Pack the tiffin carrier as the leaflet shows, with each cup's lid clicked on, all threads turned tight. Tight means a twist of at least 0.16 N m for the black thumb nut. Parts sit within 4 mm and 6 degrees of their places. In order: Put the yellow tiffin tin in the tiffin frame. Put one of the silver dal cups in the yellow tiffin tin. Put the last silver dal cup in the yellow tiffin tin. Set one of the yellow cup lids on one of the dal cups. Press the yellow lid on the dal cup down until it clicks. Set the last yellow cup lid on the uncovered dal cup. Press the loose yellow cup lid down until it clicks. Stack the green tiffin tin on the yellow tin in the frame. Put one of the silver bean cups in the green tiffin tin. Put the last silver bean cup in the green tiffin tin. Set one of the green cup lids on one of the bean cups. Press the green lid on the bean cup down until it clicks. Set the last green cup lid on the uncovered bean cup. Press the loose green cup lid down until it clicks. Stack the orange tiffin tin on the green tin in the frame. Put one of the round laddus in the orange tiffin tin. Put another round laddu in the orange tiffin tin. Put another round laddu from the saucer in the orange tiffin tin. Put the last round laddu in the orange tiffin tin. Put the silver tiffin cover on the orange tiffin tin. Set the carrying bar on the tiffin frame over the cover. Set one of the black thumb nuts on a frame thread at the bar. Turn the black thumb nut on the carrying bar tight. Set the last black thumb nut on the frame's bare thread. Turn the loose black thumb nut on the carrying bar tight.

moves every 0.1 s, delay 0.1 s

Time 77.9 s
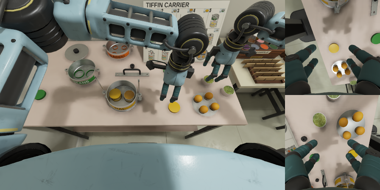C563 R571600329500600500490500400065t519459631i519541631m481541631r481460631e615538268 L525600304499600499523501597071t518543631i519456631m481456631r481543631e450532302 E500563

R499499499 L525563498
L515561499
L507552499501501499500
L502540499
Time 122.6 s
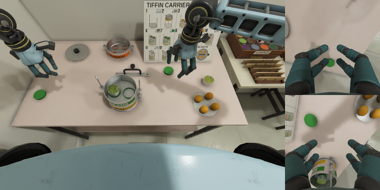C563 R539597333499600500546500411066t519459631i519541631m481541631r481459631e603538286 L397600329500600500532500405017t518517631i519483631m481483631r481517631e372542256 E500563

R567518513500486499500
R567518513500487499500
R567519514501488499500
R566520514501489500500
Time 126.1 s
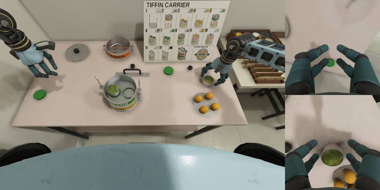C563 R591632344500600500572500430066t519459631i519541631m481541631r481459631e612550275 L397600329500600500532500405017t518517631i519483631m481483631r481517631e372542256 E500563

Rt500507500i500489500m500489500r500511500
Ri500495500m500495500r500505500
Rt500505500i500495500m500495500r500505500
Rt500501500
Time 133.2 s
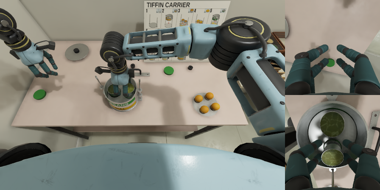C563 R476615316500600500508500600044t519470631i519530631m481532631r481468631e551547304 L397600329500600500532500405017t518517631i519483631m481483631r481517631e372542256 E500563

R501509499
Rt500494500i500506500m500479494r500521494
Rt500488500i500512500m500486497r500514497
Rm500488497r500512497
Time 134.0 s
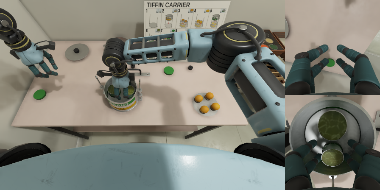C563 R476618316500600500508500600067t519459631i519542631m481533630r481467631e550548304 L397600329500600500532500405017t518517631i519483631m481483631r481517631e372542256 E500563

Rm500497499r500503499
Rm500499500r500501500
Rm500501500r500499500
Rm500502500r500498500
Rm500503500r500497500
Rm500504501r500495501
Rm500506501r500494501
Rm500506500r500494500
hold
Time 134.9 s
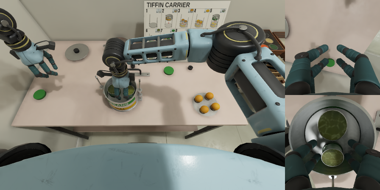C563 R476618316500600500508500600067t519459631i519542631m481538631r481461631e550548304 L397600329500600500532500405017t518517631i519483631m481483631r481517631e372542256 E500563

hold
Rr500499500
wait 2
R501491499e500493500
R501480499500501500500t500498500i500502500m500502500r500498500
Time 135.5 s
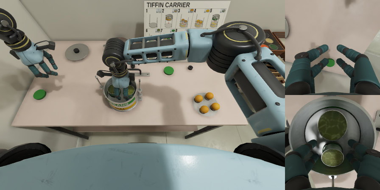C563 R476618316500600500508500600067t519459631i519542631m481542631r481458631e550548304 L397600329500600500532500405017t518517631i519483631m481483631r481517631e372542256 E500563

R502464499500507500500
R503452500500514500500
R507444503500526500500
R512442507500536500500
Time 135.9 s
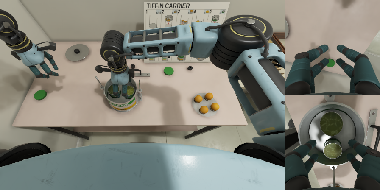C563 R476607316500600500518500598070t519457631i519543631m481543631r481457631e552542304 L397601329500600500532500405017t518517631i519483631m481483631r481517631e372542256 E500563

R520449512500543500500
R527460516500546500500
R534475521500547499500
R537488523500548499500
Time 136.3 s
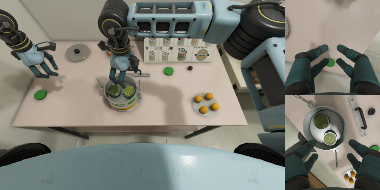C563 R483592320499600500560500580070t519457631i519543631m481543631r481456631e559535304 L397601329500600500532500405017t518517631i519483631m481483631r481517631e372542256 E500563

R538499524500548499500
R537507523500548500500
R535512522500548500500
R534515521500549500500e520501496
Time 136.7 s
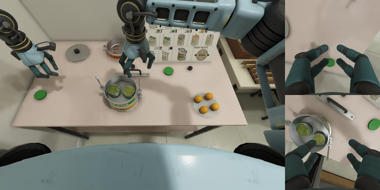C563 R493591327500600500590500543070t519457631i519543631m481543631r481456631e566534303 L397601329500600500532500405017t518517631i519483631m481483631r481517631e372542256 E500563

R533517520500549499500e518503496
R532518520500549500500e517503496
R531519520500548500500e515506497
R531520520500548500500e515509497
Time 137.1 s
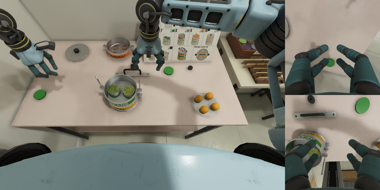C563 R505596335500600500598500482070t519457631i519543631m481543631r481456631e574535301 L397600329500600500532500405017t518517631i519483631m481483631r481517631e372542256 E500563

R532520520501548499500e514510497
R533520520501548499500e513510497
R533520520501548499500e511507497
R534521521500549500500
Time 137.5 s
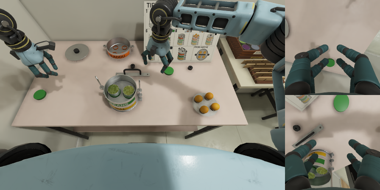C563 R513602341500600500579500439070t519457631i519543631m481543631r481456631e578537301 L397600329500600500532500405017t518517631i519483631m481483631r481517631e372542256 E500563

R535522522500549500500
R537523523500549500500
R539526525501548500500
R541528526501547500500
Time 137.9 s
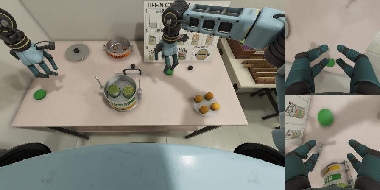C563 R526610350500600499529499404070t519457631i519543631m481543631r481456631e582541299 L397600329500600500532500405017t518517631i519483631m481483631r481517631e372542256 E500563

R540529525501542500500
R536529521500535500500
R525527514500523500500
R515524508501513499500
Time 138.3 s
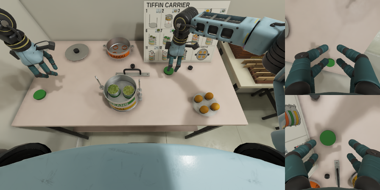C563 R538620358499600499483499401070t519457631i519543631m481543631r481456631e583546299 L397600329500600500532500405017t518517631i519483631m481483631r481517631e372542256 E500563

R506517503
hold
hold
R501500499500500500500
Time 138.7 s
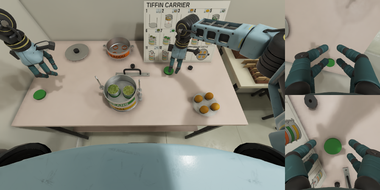C563 R540625360500600500476500403070t519457631i519543631m481543631r481456631e582548299 L397600329500600500532500405017t518517631i519483631m481483631r481517631e372542256 E500563

hold
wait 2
R500508498
R500516498
R500523498
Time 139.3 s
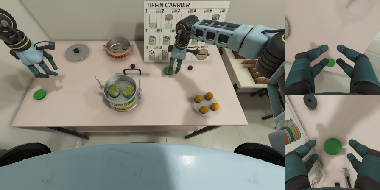C563 R540627359500600500476500403070t519457631i519543631m481543631r481456631e582549299 L397600329500600500532500405017t518517631i519483631m481483631r481517631e372542256 E500563

R500525499
R501523498
R501519498
R501512498
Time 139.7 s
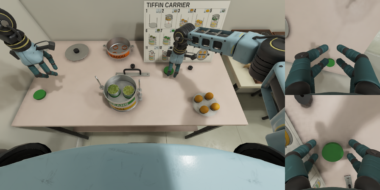C563 R540635359500600500476500403070t519457631i519543631m481543631r481456631e580553299 L397600329500600500532500405017t518517631i519483631m481483631r481517631e372542256 E500563

hold
hold
Rt500505500i500494500m500493500r500506500
Rt500512500i500488500m500487500r500512500
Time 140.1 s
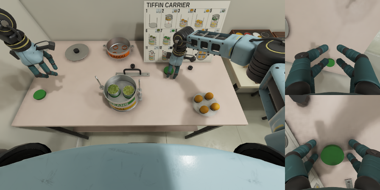C563 R540637359500600500476500403069t519458631i519543631m481542631r481457631e580554299 L397600329500600500532500405017t518517631i519483631m481483631r481517631e372542256 E500563

Rr500512500
Rt500504500i500494500m500493500r500507500
Rt500514497i500477495m500475495r500525495
Rt500527490i500459482m500456482r500544482
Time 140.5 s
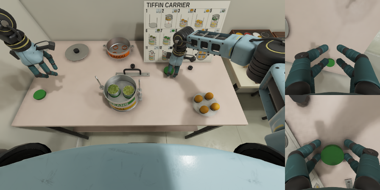C563 R540637359500600500476500403044t519469631i519529631m481534631r481465631e580554299 L397600329500600500532500405017t518517631i519483631m481483631r481517631e372542256 E500563

Rt500534484i500451470m500445469r500555469
Rt500491503i500514504m500496500r500505500
Rm500496500r500506500
Ri500529511m500494500r500507500
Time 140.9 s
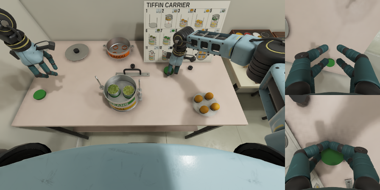C563 R540637359500600500476500403020t519478629i519514628m481535631r481465631e580554299 L397600329500600500532500405017t518517631i519483631m481483631r481517631e372542256 E500563

Rr500509500
Rm500491499r500510499
Rm500490499r500511499
Rm500489499r500512499
Rm500488498r500513498
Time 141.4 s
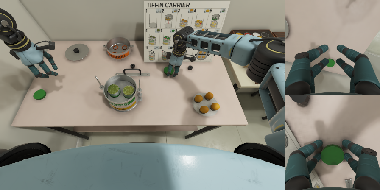C563 R540637359500600500476500403043t519471631i519529631m481535632r481465632e580554299 L397600329500600500532500405017t518517631i519483631m481483631r481517631e372542256 E500563

Rm500487498r500514498
Rm500486498r500515498
Rm500485498r500516497
Rm500484498
Rm500483497r500517497
R500500499m500482497r500518497
Rm500481497r500519496
R500501499m500480496r500520496
Rr500521496
Rm500479496r500521495
Rm500478495r500522495
Rm500477495r500523495
Rm500476494r500524494
R501496499t500502500i500498500m500486497r500515497
R501488499t500507498i500490498r500514497
R497480499t500511497i500484496m500482496r500519496
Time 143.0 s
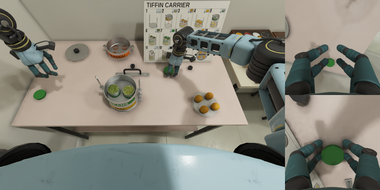C563 R540636359500600500476500403041t519472631i519529631m481535631r481466631e580554299 L397600329500600500532500405017t518517631i519483631m481483631r481517631e372542256 E500563

R489474498t500497500i500503500m500493499r500506499
R476472497m500492499r500507499
R461471497500499500500i500510502m500491499r500508499
R449471497500498500500m500490499r500510499
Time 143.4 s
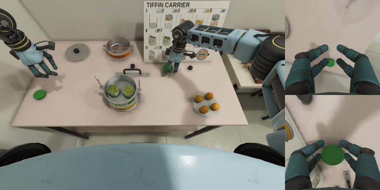C563 R535628359500600500476500403039t519472631i519527630m481535631r481465631e578550301 L397600329500600500532500405017t518517631i519483631m481483631r481517631e372542256 E500563

R440471496500497501500m500488499r500511499
R436470495500497501500r500512499
R435470492500496500500m500487499r500513499
R436470487500496500500m500486498r500514498
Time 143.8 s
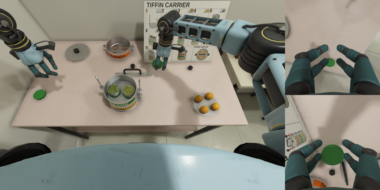C563 R516619358500600500479500402043t519470631i519529631m481535631r481465632e566547304 L397600329500600500532500405017t518517631i519483631m481483631r481517631e372542256 E500563

R438469481500496500500m500485498r500515498e458485503 Le501499502
R441469473500496501500m500484497
R445468467500496501500m500483497r500516497
R450469459500496501500m500482497r500517497
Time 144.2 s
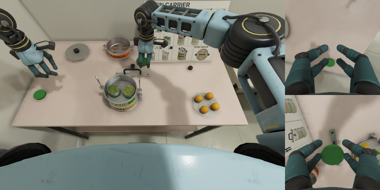C563 R496609352500600500483500401043t519470631i519529631m481534632r481465632e554541304 L397600329500600500532500405017t518517631i519483631m481483631r481517631e372542256 E500563

R455470453500497500500m500481497r500518497
R459471448500497500500r500519496
R462474444500497500500m500480496r500520496
R465480444500497500500m500479496r500521496
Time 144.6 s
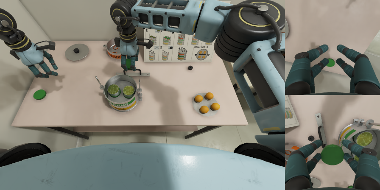C563 R481599337500600501487501401043t519470631i519529631m481534632r481465632e549536304 L397600329500600500532500405017t518517631i519483631m481483631r481517631e372542256 E500563

R468489445499497500500m500478495r500522495
R474502453499497501500m500477495r500523495
R480516464
R488525477m500476494r500524494
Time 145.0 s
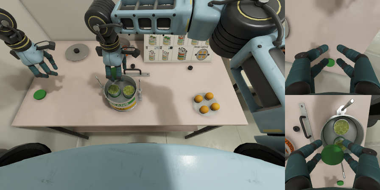C563 R470597321500600501490501400043t519470631i519529631m481534632r481466632e544534303 L397600329500600500532500405017t518517631i519483631m481483631r481517631e373542256 E500563

R494529487m500475494r500525494
R498523494m500474493r500526493
R500514497r500527493
Rm500473493
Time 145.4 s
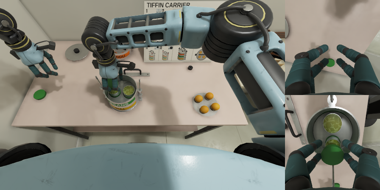C563 R468605317500600500491500400043t519470631i519529631m481534632r481466632e542538303 L397600329500600500532500405017t518517631i519483631m481483631r481517631e372542256 E500563

Rm500472492r500528492
Rm500471492r500529492
Rr500530492
Rm500470491r500530491
Rm500469491r500531491
R501504499r500532490
R501510499m500468490
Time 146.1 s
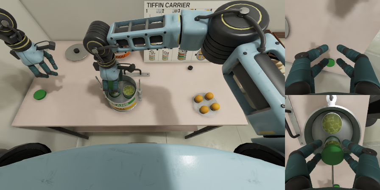C563 R468606317500600500491500400043t519470631i519529631m481534632r481466631e542538303 L397600329500600500532500405017t518517631i519483631m481483631r481517631e372542256 E500563

R501517499m500467490r500533490
R501521499r500534489
R501521499m500466489
R501518499m500465488r500535488
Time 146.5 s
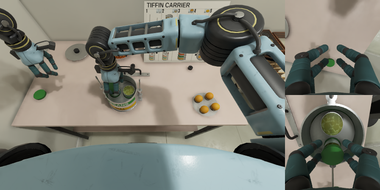C563 R467612317500600500491500400043t519470631i519529631m481534632r481466631e542541303 L397600329500600500532500405017t518517631i519483631m481483631r481517631e372542256 E500563

R501514499m500464488r500536488
R501509499
Rt500487500i500514500m500476493r500524493
Rt500486500m500478494r500522494
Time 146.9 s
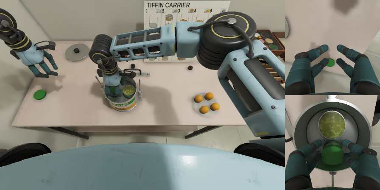C563 R467616317500600500491500400044t519470631i519530631m481534632r481466631e541543303 L397600329500600500532500405017t518517631i519483631m481483631r481517631e372542256 E500563

Ri500512500m500480495r500521495
Rm500481496r500519496
Rm500483496r500517496
Rm500485497r500516497
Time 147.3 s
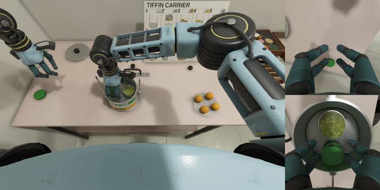C563 R467616317499600500491500400071t519456631i519543631m481535631r481465631e541543303 L397600329500600500532500405017t518517631i519483631m481483631r481517631e372542256 E500563

Rm500486497r500514497
Rm500488498r500512498
Rm500490498r500511498
Rm500491499r500509499
Rm500493499r500507499
Rm500494499r500506499
Rm500496500r500504500
Rm500497500r500503500
Rm500499500r500501500
Rm500500501r500500501
Rm500502500r500498500
Rm500503500r500497500
R501500499m500504500r500496500
Rm500505500r500495500
Rm500505500r500495500
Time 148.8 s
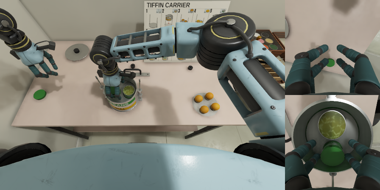C563 R467616317500600500491500400071t519456631i519543631m481540631r481460631e541543303 L397600329500600500532500405017t518517631i519483631m481483631r481517631e372542256 E500563

hold
hold
hold
R501495499r500499500
R501491499t500506500i500494500m500494500r500506500
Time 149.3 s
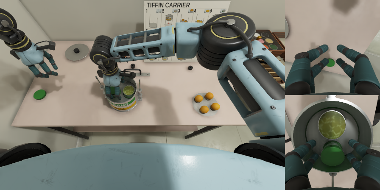C563 R467616317500600500491500400071t519456631i519543631m481543631r481457631e541543303 L397600329500600500532500405017t518517631i519483631m481483631r481517631e372542256 E500563

R501487499t500512500i500488500m500488500r500512500
R501486499t500512500i500488500m500488500r500512500
Rt500512500i500488500m500488500r500512500
R501494499t500512500i500488500m500488500r500512500
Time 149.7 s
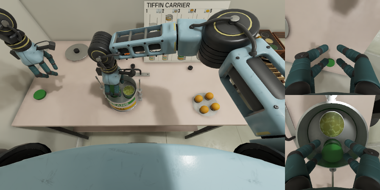C563 R467612317499600500491500400046t519469631i519531631m481531631r481469631e542541303 L397600329500600500532500405017t518517631i519483631m481483631r481517631e372542256 E500563

R501498499500500499500t500506500i500494500m500495500r500506500
Rt500510498i500484496m500484496r500516496
Rt500504500i500495500m500495500r500505500
Rt500511497i500483495m500483495r500517495
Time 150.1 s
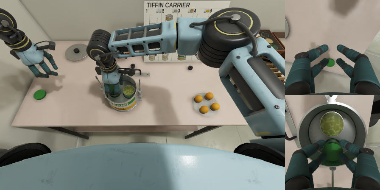C563 R467612317500600500491500400022t519480630i519519630m481519630r481482630e541541303 L397600329500600500532500405017t518517631i519483631m481483631r481517631e372542256 E500563

Rt500523490i500468483m500468483r500532483
Rt500498501i500503501m500503501r500497501
R501501499
R501505499
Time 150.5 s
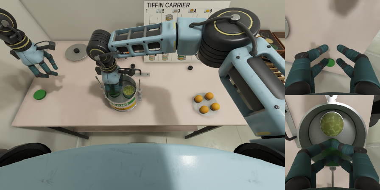C563 R467612317500600500491500400011t519485630i519511628m481512628r481488628e541541303 L397600329500600500532500405017t518517631i519483631m481483631r481517631e372542256 E500563

R501508499
R501510499m500503501
R501511499
R501514499500499500500r500498501
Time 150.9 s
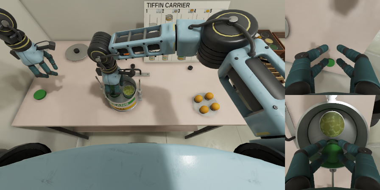C563 R467614317500600500491500400023t519480631i519519631m481519630r481481630e541542303 L397600329500600500532500405017t518517631i519483631m481483631r481517631e372542257 E500563

R501514499500499500500m500502501
Rm500502502r500498502
R501510500m500503502
R501503500m500503503
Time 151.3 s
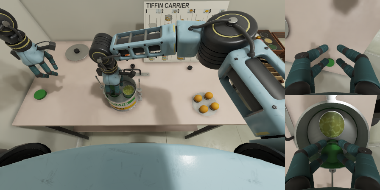C563 R467614318498600501491501400023t519480631i519520631m481518629r481481630e541543304 L397600330500600500532500405017t518517631i519483631m481483631r481517631e372542258 E500563

R501496500m500504503r500498503
R501489499m500504503r500497503
R501486499t500487500i500513500m500518502r500482502
Rt500479500i500522500m500524500r500475500
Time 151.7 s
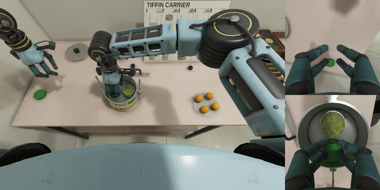C563 R467612317500600500491500400028t519477631i519522631m481524632r481477632e542541303 L397600329500600500532500405017t518517631i519483631m481483631r481517631e373541256 E500563

Rm500518499r500481499
Ri500512500m500509499r500490499
Rm500502499
Rr500500499
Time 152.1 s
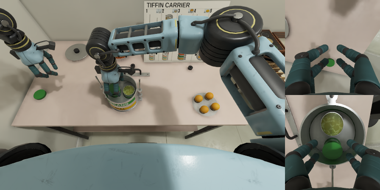C563 R467610317500600500492500400065t519459631i519540631m481541632r481459632e542540303 L397600329500600500532500405017t518517631i519483631m481483631r481517631e372542256 E500563

hold
R501499498
hold
hold
hold
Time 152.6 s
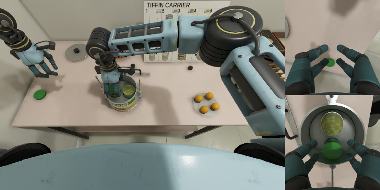C563 R467610317500600500492500400065t519459631i519541631m481541631r481459631e542540303 L397600329500600500532500405017t518517631i519483631m481483631r481517631e372542256 E500563

R501491499 L494503498500495500500t500506500i500494500m500494500r500505500
R502482499 L487507497500489500500t500518500i500482500m500482500r500517500
R504468499 L477513496500479500500t500526500i500474500m500474500r500526500
R507459498 L471517496500470500500
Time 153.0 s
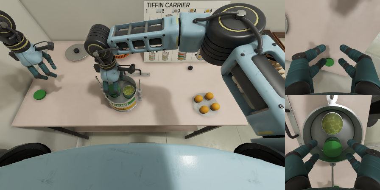C563 R468606317500600500491500400065t519459631i519541631m481541631r481459631e542538303 L393602329500600500541500409047t518533632i519469631m481469631r481530632e372542255 E500563

R514453498 L467519496500462500500
R521454497 L467519495500459500500
R530460496 L468517495500457501500r500502500
R539467495 L470517495500457501500
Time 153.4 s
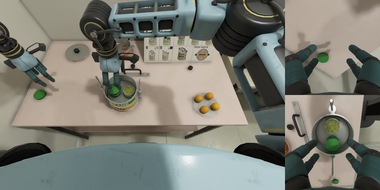C563 R473591316499600501491500400065t519459631i519541631m481541631r481459631e549531303 L383609328501600500576499435070t518544632i519457631m481457631r481543631e371544252 E500563

R549478495 L470516495500456501500
R556487494 L470517495500456501500
R562498493 L469518496500457501500
R566506493 L468520496500457501500
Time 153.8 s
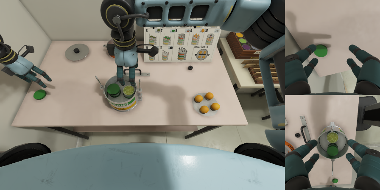C563 R487585315499600501492501400065t519459631i519541631m481541631r481459631e561528302 L374614327501600499596499474071t518544632i519457631m481457631r481544631e371545251 E500563

R568513492 L466522495501459501500
R569517492 L466523495501463501500
R569519492e559509475 L471522495501473501500
R569520492 L479519497
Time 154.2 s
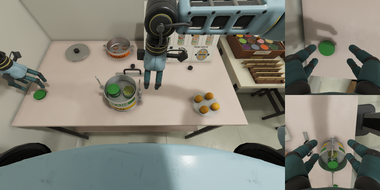C563 R511590313499600501491501400065t519459631i519541631m481541631r481459631e586530296 L361622325501600500598500522071t518544632i519457631m481457631r481544631e371546252 E500563

R569520492 L488512498500493501500
R568520492 L495506498
R564519492
R558517493
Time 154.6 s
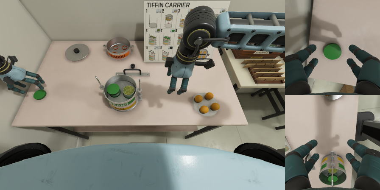C563 R530595311499600501491501400065t519459631i519541631m481541631r481459631e601533287 L358626325500600499596500528071t518544632i519457631m481457631r481544631e371547253 E500563

R547514494 L500499499
R536511495
R522506496
R511503498
